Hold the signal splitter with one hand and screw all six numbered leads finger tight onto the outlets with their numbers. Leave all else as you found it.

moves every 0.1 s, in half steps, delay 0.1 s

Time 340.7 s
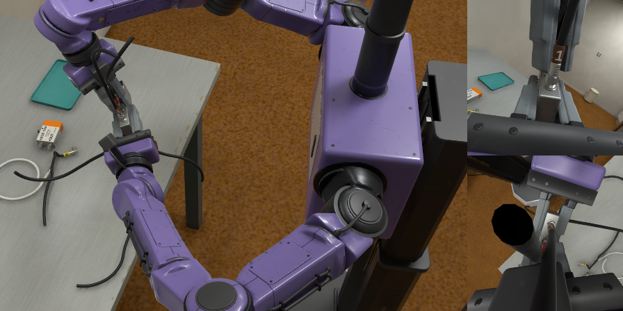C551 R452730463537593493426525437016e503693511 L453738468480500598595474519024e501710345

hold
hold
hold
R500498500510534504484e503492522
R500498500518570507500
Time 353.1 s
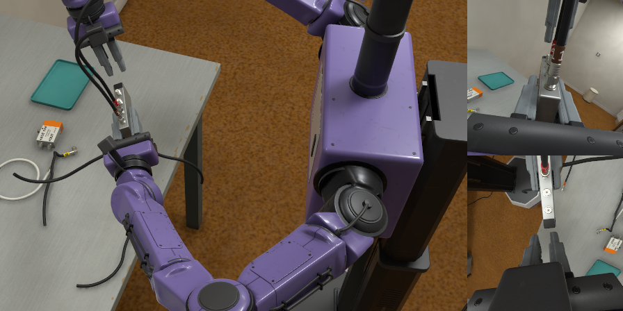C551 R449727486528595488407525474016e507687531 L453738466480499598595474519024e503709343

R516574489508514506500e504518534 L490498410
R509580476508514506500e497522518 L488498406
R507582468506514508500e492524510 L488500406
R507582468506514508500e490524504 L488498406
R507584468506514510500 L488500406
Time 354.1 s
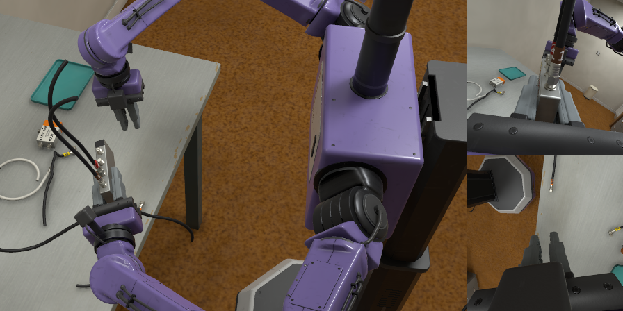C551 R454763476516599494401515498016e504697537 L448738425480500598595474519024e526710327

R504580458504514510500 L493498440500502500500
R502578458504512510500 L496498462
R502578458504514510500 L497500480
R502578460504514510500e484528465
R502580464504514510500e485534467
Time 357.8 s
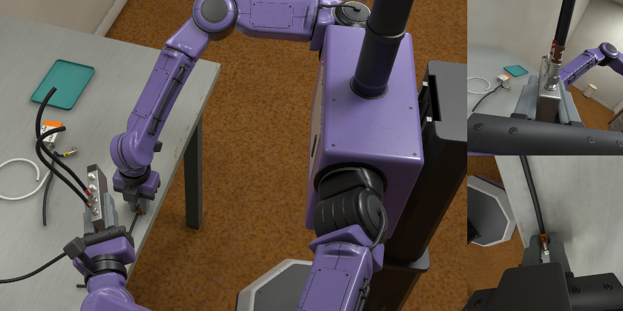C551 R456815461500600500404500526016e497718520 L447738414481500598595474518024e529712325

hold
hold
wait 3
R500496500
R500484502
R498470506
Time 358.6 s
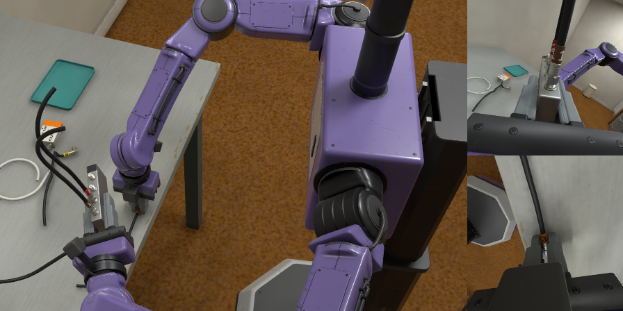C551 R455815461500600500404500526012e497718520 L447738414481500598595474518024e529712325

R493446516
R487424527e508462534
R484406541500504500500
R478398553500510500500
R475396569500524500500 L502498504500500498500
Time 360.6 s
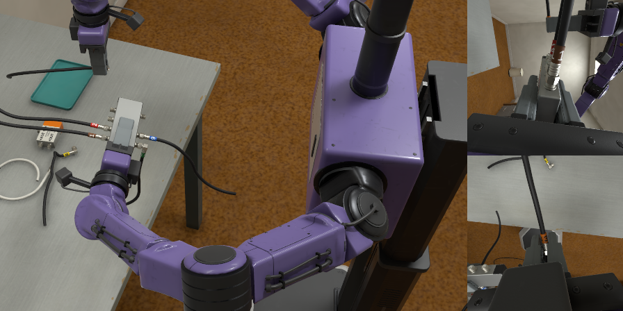C551 R438734493499600493504507600012e514678533 L455738463511500599515401499024e498696354

R510482401462512502500 L508498544497508468500
R510486401460508504500 L505498524
R508490420468506503500 L502498508500502494500
R505492442476504503500e498508510
R505496468e496508508
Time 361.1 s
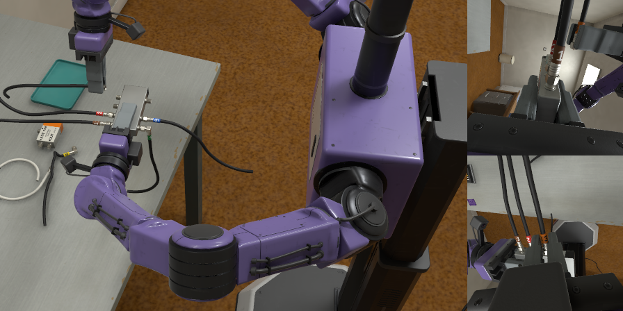C551 R439732475497595470510530595012e514677534 L456738469515500599500400500024e495696359

Re498506506 L500498500
R502500498498500500500
hold
hold
R500498500
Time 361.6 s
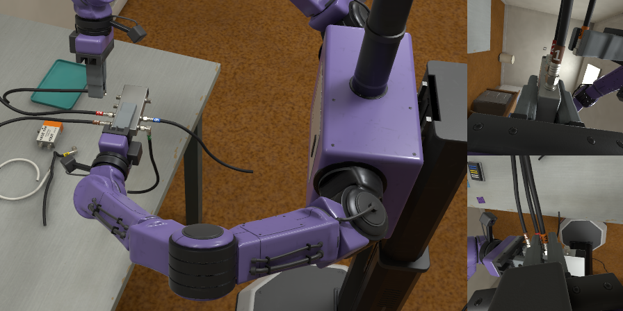C551 R440731473496594466511534593012e514678535 L456738469515500599500400500024e495696360

hold
hold
hold
hold
R502516500
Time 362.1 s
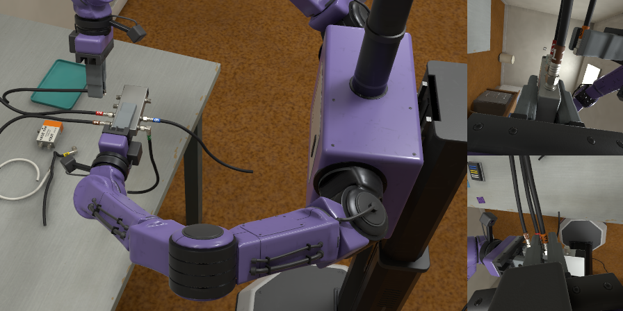C551 R439731473496594466511534593012e514678535 L456738469515500599500400500024e495696360

R504530500500502500500
R504542502
R502540502
R502528502
R502514500
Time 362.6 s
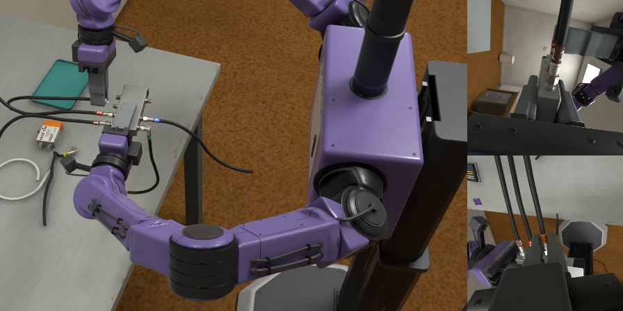C551 R440738473496594466512534593012e513680536 L456738469515500599500400500024e495696360

hold
hold
hold
hold
R504500496500500502500
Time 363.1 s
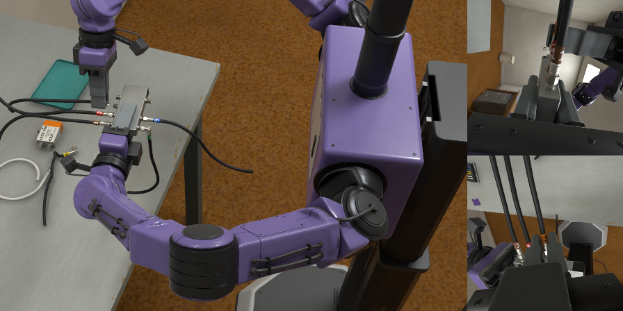C551 R440739473496594466512534593012e513680536 L456738469515500599500400500024e495696360

R508500494500502504500
R514500493
R516500495
R518500497500500502500
R516500497
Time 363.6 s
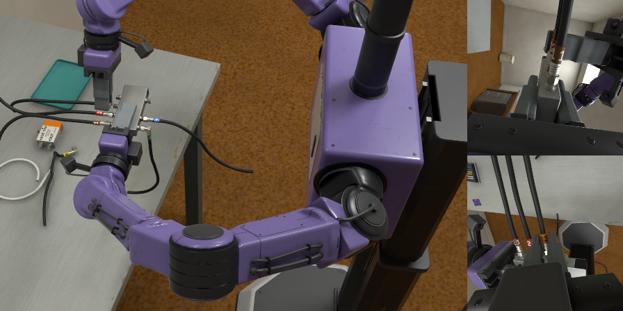C551 R442739472494594466512534593012e515678537 L456738469515500599500400500024e495696360

R510498500
hold
hold
hold
R502500500520500495500
R502500500540500492500
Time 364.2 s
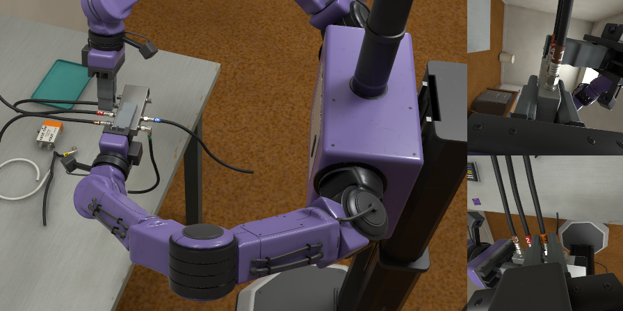C551 R443739472493594466512534593012e516677538 L456738469516500599501400500024e495696360

R502500500556500492500
R504500498562500491500e483492391
R502500500562500491500
R502500504558500491500
R502500504540500494500
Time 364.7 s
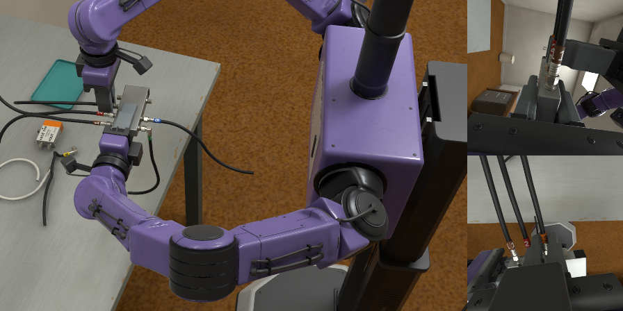C551 R444740472499600503513497599012e513675518 L456738469515500599500400500024e495696359

hold
hold
hold
hold
hold
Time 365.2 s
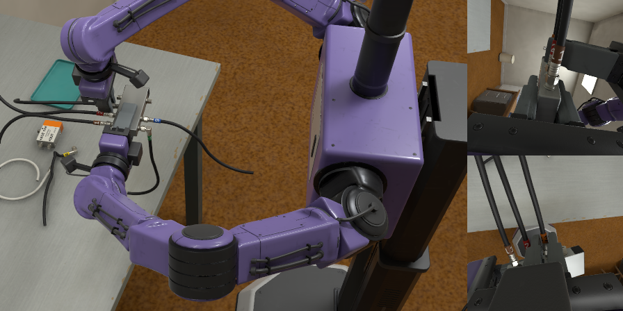C551 R444740473501598521513480597012e512677509 L456738469516500599500400500024e495696360

R502498498500500500510 L498498498500498504500
R502494498498502500504 L500498498502498510500
R502484496492504500500 L502498500505500528500
R504472498484506501500 L502498502508502546500
R506464498480504501500 L500498502509500560500
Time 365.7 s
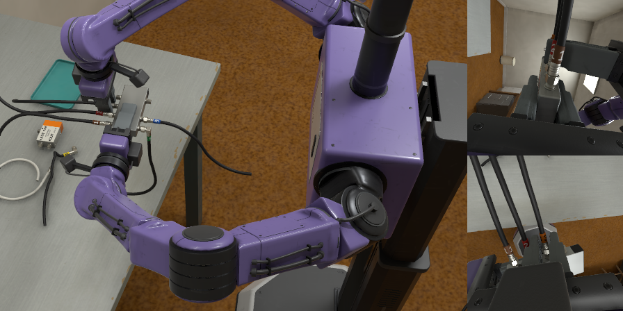C551 R444739472501598519514481597016e512676509 L456738469515500599506400499024e495696359

R512462497478502501500 L500498502511500568500
R518464495480498501500 L502498502511500570500
R522466497480494503500 L502498500511500570500
R526472497482488505500 L502498498513500569500
R530476497486484509500 L502498498513500569500
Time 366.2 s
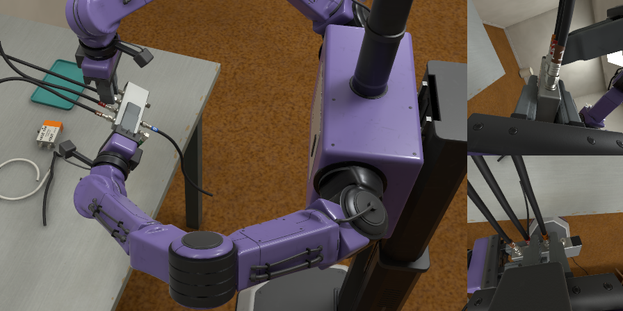C551 R446731472500600504514496599016e516672516 L456738469515500599553415492024e495699358

R534480496490480508500e526480549 L500498500513500571500
R536484496492478510500e526484547 L500498500511500572500
R536490496494472510500 L500498500511500568500
R532494499494462510500 L502500500509500562500
R522496501488438507500 L502500500508500544500
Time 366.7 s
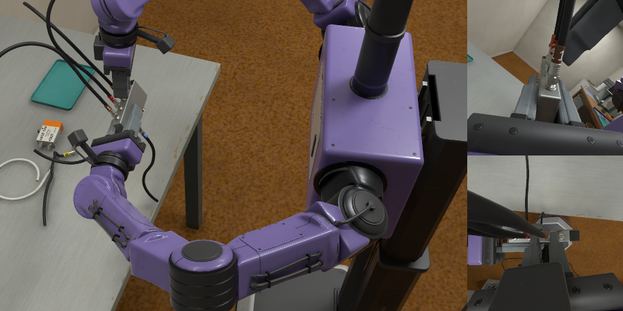C551 R453727471493600495499504600016e522667527 L456738469515500599588455487024e495702356

R510498506480414505500 L500498500505500524500
R500502510474394503500e469562575 L500498502502500510500
R494504510470386501500e459576566
R492502508470382501500e454582546 L500500502
R492502506470382501500e451578520
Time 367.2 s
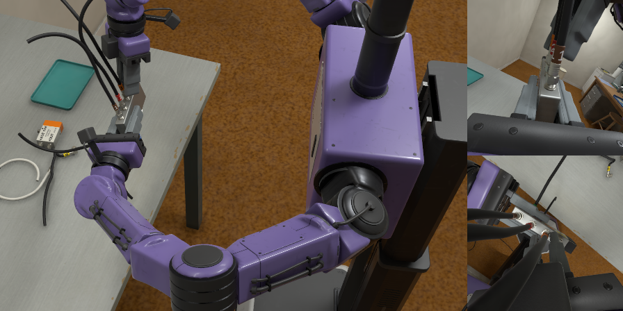C551 R456727472498597477440517578016e519675541 L456738469515500599596475485024e495703355

R492502502470382501500e450574496
R492504502470384501500e449568474
R492504500472390501500
R494506498478402503500
R500508492492430504500
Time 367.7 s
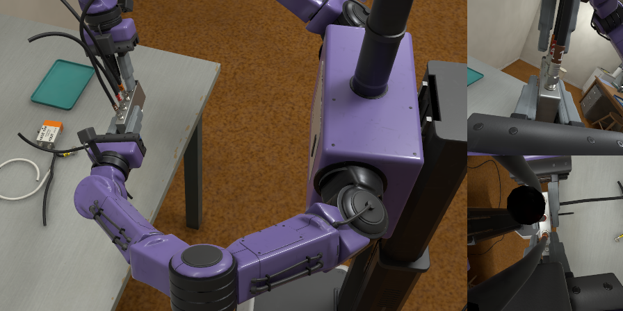C551 R454727473525590465403526498016e508691540 L456738469515500599596475485024e495703355

R505512486506460506500
R509512486516484505500
R508510490516494505500
R506506494512498503500
R502504498
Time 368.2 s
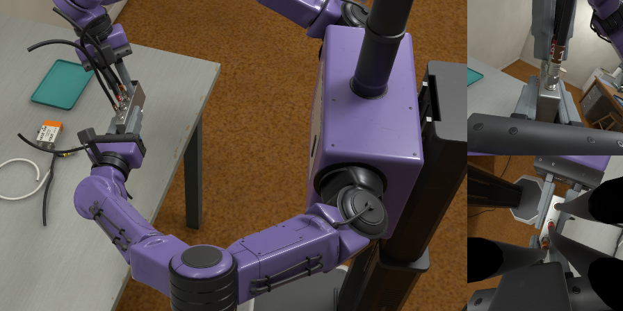C551 R454729471532592476409524467016e505693531 L456738469515500599596475485024e495703355

hold
hold
hold
hold
hold
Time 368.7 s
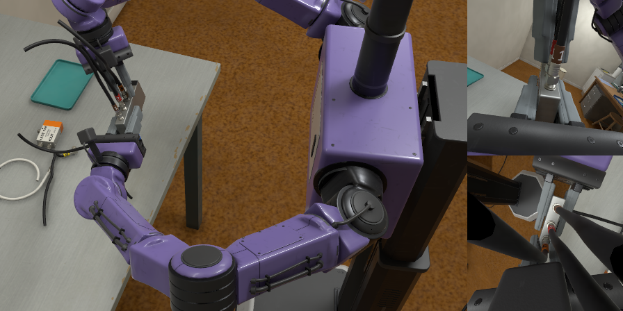C551 R454730471532592479409524467016e505692530 L456738469515500599596475485024e495703355

R502500500510534502484
R502502500520568501500e517476523
R502500500526594501500
R504500500528602499500
R504500500528604499500
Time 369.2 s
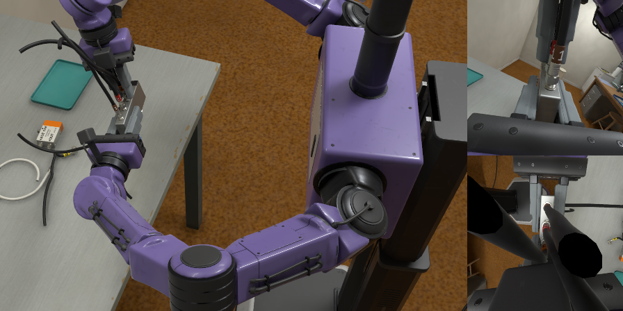C551 R454730471524595478403525499012e507689533 L456738469516500599596475485024e495703355

R502500498526598499500e528454499
R502500500518568499500
R502500500
hold
R502502500500502498500
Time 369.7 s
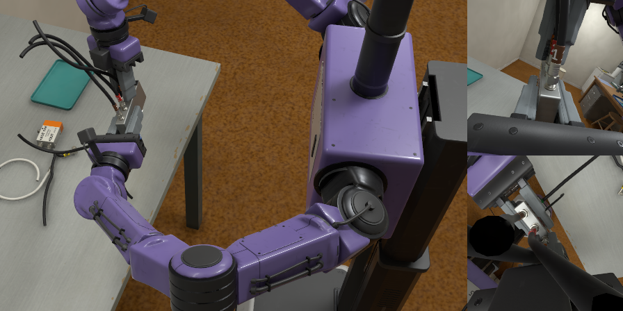C551 R454730471512598482422520559012e512680534 L456738469516500599596475485024e495703355

hold
hold
R502500498492466498510
R502500500484430499504
R500502500476404501500
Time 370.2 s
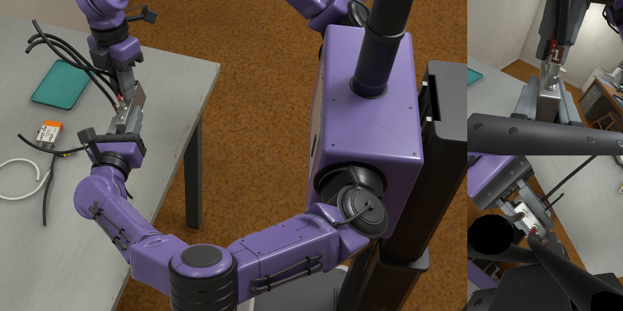C551 R454730470513597482420521556019e512681534 L456738469515500599596474485024e495703355

R498502502474396501500e468552491
R500502500472394501500
R502502500474400501500
R502502500482430501500
R502500500492464500500
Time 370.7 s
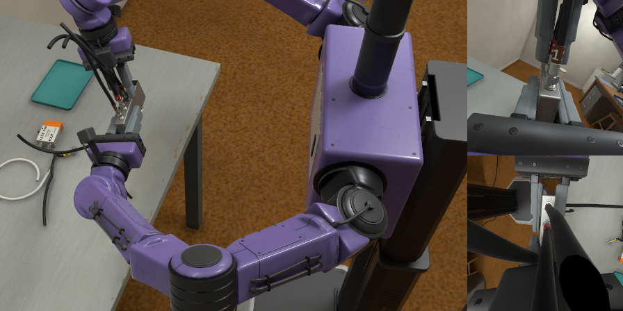C551 R454730471528594478405524482016e506691532 L456738469515500599596475485024e495703355

hold
hold
hold
hold
R500500500502506500484
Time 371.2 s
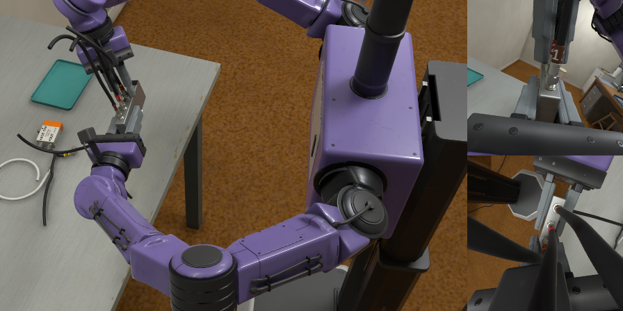C551 R454730471531593479409523467016e505692530 L456738469515500599596475485024e495703355

R500500498510534500500
R500500500518568499500e517476519
R502498500526592499500
R502498500528600499500
R502498500528602499500e530452509
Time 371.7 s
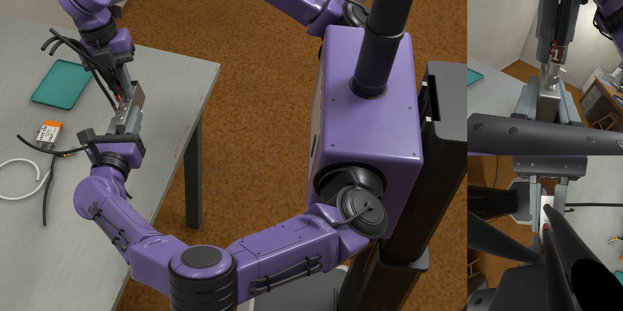C551 R454730471525594478403525500012e507688533 L456738469515499599596475485024e495703355

R502500500526596499500
R502500500518568499500
hold
hold
R500500500502502500500
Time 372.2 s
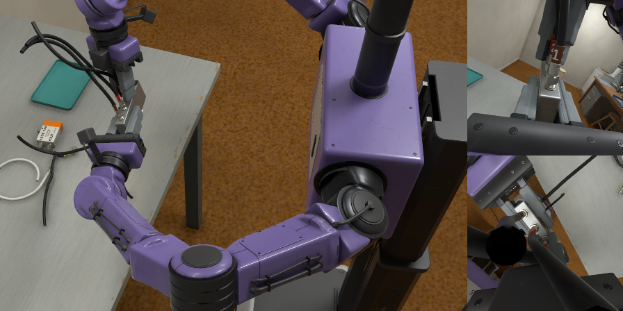C551 R454730471513598482422521558012e512680534 L456738469515499599596474485024e495703355

hold
hold
R502500500500500500500
R502500500498494500510
R502500500490466500504
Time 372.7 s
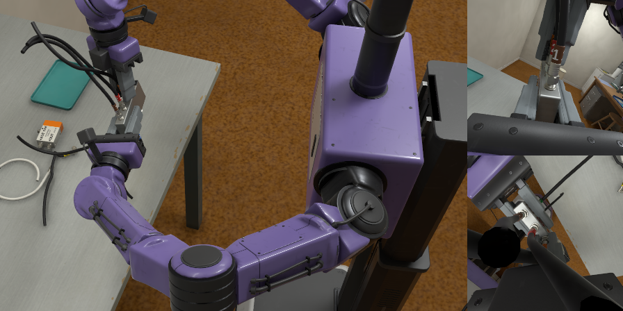C551 R454730471512598483422520559012e512680533 L456738469515499599596474485024e495703355

R502500500484432499500e478538505
R500500500478408499500
R498502500474398499500
R500502500472396501500
R502502500474402501500
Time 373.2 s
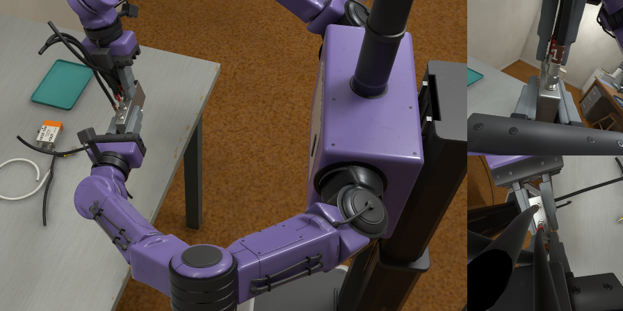C551 R454730471522595479404525514016e508687534 L456738469515499599596475485024e495703355

R502500500484432501500e481530479
R502500500492464500500
hold
hold
hold
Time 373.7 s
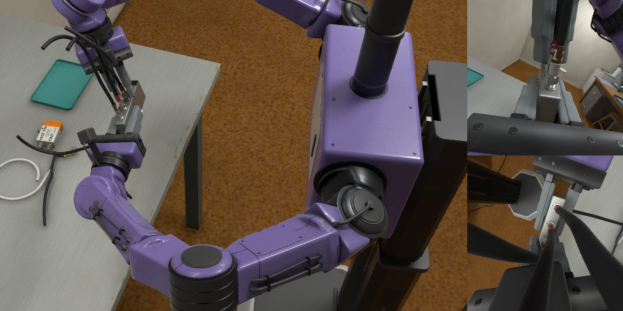C551 R454730471532593480409524466016e504693530 L456738469515500599596475485024e495703355

hold
R502500498510536502484
R502500498520572501500
R502498500526598501500
R502498500528604499500e531456517
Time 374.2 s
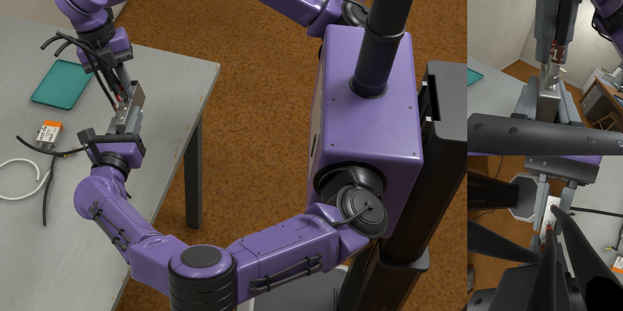C551 R454730470528594479404525484012e506690532 L456738469515500599596475485024e495703355

R502498500528606499500
R502498500526598499500
R502498500518568499500
R502498500510534500500
hold
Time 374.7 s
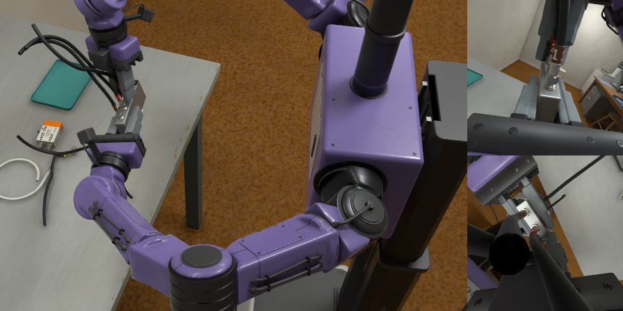C551 R454730470513598482420521556012e512680534 L456738469516499599596475485024e495703355

hold
hold
hold
R502500498490466500510
R502500500482430499504e476540507
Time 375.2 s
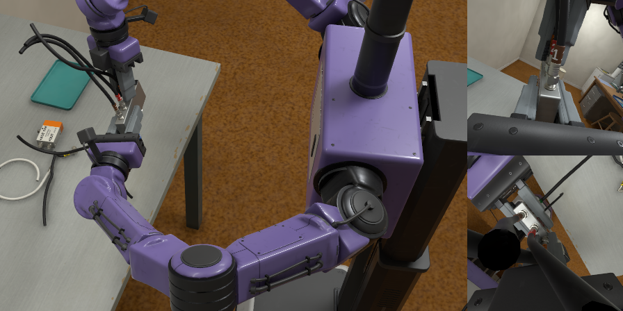C551 R454730471512598483423520560012e513679533 L456738469515499599596475485024e495703355

R500500502476404499500
R498502502474398499500
R500502500474396501500
R502502498476402501500e471544475
R502500498484430501500
